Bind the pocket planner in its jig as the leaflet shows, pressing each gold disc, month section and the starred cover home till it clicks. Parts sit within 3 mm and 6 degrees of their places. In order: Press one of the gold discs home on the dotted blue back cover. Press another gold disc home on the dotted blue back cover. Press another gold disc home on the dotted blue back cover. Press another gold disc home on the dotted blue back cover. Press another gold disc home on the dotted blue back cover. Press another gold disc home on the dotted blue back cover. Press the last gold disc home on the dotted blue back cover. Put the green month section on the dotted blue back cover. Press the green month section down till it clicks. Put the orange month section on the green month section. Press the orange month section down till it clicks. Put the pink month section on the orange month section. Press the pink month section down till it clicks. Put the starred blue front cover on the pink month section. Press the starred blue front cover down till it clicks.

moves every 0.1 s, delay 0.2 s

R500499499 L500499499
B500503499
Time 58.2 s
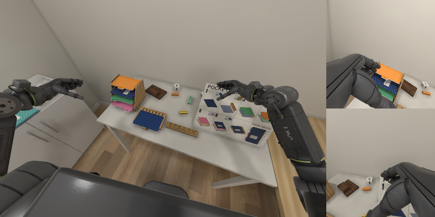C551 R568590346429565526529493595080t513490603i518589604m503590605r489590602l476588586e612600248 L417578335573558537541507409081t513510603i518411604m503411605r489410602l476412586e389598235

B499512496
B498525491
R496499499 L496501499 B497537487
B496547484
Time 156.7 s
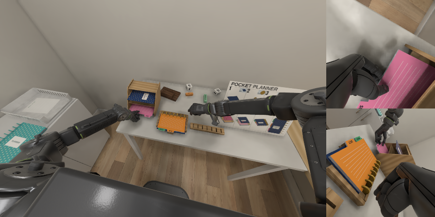C551 R548645352493593535403485520000t518537568i514540604m505536563r492534555l481532550e598554287 L457660365549536579519407530000t512467604i520455605m505455605r491466554l482467549e400599280

L491489461513499486500r500500498
L489488446513499486500r500500498l501499498
L488488435512500488500
L498487433509500492500t502482492m499508496r500500498l500500498
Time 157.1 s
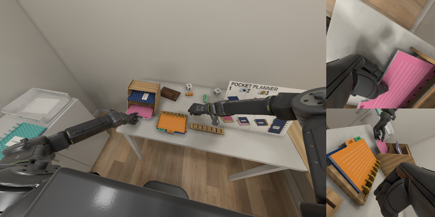C551 R548645351492593535403485520000t518537568i514540604m505536563r492534555l481532550e598554287 L455658358551522583508402521000t513467604i519455605m506455605r492466551l482467546e394596275

L514486439
L535486453502500498500e504518467
L554487469500500499500m499507497r500499498l500499499
L566489481498500500500
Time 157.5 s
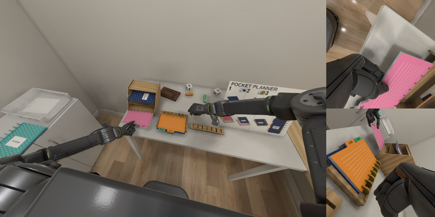C551 R548645352493593535403485520000t518537568i514540604m505536563r492534555l481532550e598555288 L455654338552510585500401512000t513467604i519455605m506456604r492466549l482466544e386593259

L573489487
L575489490497501500500e549550510
L575490490497501500500
L574493492497501500500
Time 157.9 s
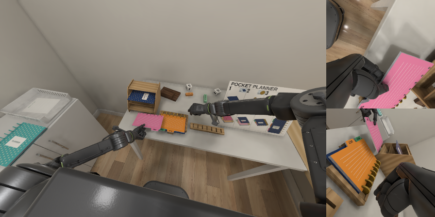C551 R548645352493593535403485520000t518537568i514540604m505536563r492534555l481532550e598555288 L475650332552512585500401514000t513467604i519455605m506456605r492465548l482465544e394604255

L571497494
L563502497498500500500
L551505498e549523507
L535505499
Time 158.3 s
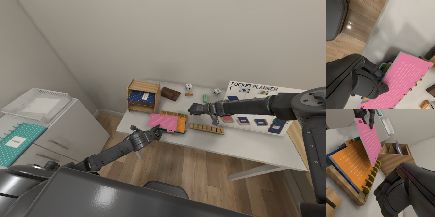C551 R548645352493593535403485520000t518537568i514540604m505536563r492534555l481532550e598554288 L498649330552514584500401516000t513467604i519455605m506456605r492465548l482465544e411619259

L519503499
hold
L502500499
hold
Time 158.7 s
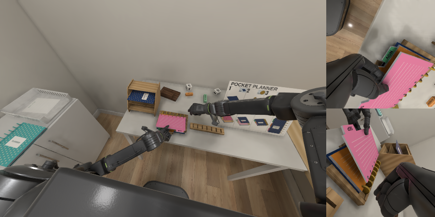C551 R548645352492593535403485520000t518537568i514540604m505536563r492534555l481532550e597554287 L509650330552515584500402518000t513467604i519455605m506456605r492465548l482465544e424625261

hold
R492500501 L500504504496502504500
R482501502 L501507508492504507500
R467503505501501500500 L501508511491504507500
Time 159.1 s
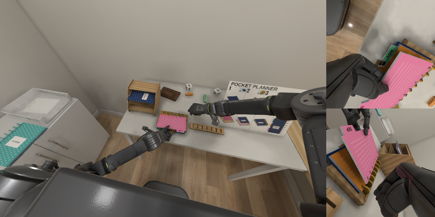C551 R548645352492593535403485520000t518537568i514540604m505536563r492534555l481532550e598554287 L510651330552515584500402518000t513467604i519455605m506456605r492465548l482465544e425625261

R455504506 L501506510
R446505508 L501503509
R442506508501500500500 L501501507
R445510507 L501500507
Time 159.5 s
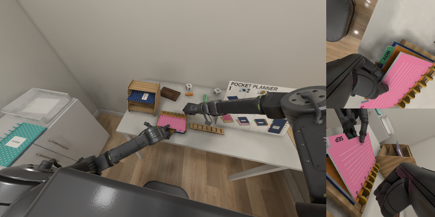C551 R538646353493593535403485521000t518537568i514540604m505536563r492534555l481532550e593556290 L510653333554525580507404526000t513467604i519455605m506456605r492465548l482465544e426624267

R452516506501500500500 L502500507
R464519504
R476519503
R487513501
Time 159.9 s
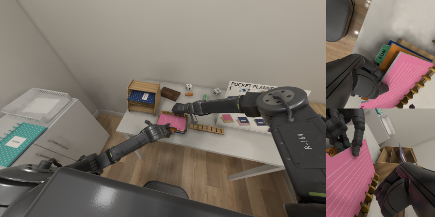C551 R521650356493593536403485521000t518537568i514540604m505536563r492534555l481532550e583561295 L511654336554526580507404526000t513467604i519455605m506456605r492465548l482465544e428624269

hold
R498502499
L500499499
hold
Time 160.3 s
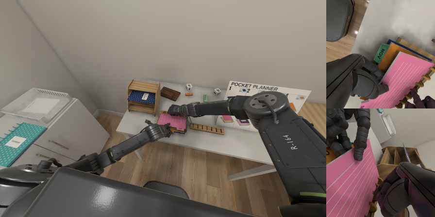C551 R516654357493593536403485521000t518537568i514540604m505536563r492534555l481532550e578566296 L511654336554526580508404526000t513467604i519455605m506456605r492465548l482465544e428624269

hold
R500504499501500500500 Lt500490497i500504499m499503499
R500507499 L500498499t501500500i500501500m500501500
R501508500 L500497499499500501500t500501500i500499500m500499500
R501506500 Lt500501500i499498500m500498500
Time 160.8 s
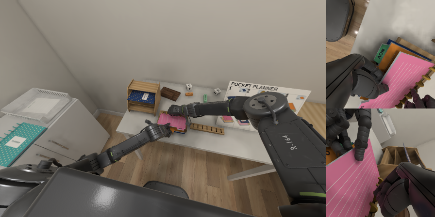C551 R516655357493593536403484521000t518537568i514540604m505536563r492534555l481532550e578567296 L511654336554526580507404526000t513467604i519455605m506456605r492465548l482465544e428624269

R500504499 L499498496498500501500t500501500i500497500m500497500
R500503498i500499500 L498500493497500501500t500502500i500497500m500497500
R500503499 L498501489496500501500t500504500i500495500m500495500r500500501l500500501
R500504499i500501500 L497502487495500501500i500496499m500495499r500501505l500501503
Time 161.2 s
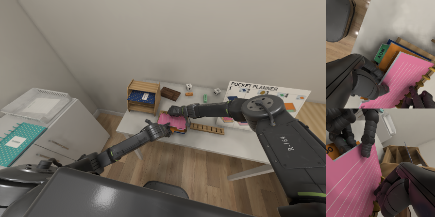C551 R516657357493593537403484521000t518537568i515540604m505536563r492534555l481532550e577569296 L511653336554527580508404527004t513469605i519452606m506453605r492465548l482465544e428623270

R500505499 L495502483494500501500i500496499
R501505499 L491501480494500501500m499498499l501502503e493501491
R501505499i500501500 L484496479m499500500r500500502l501501503
R500501499 L475491481498500501500i500502500m500501501r500500502
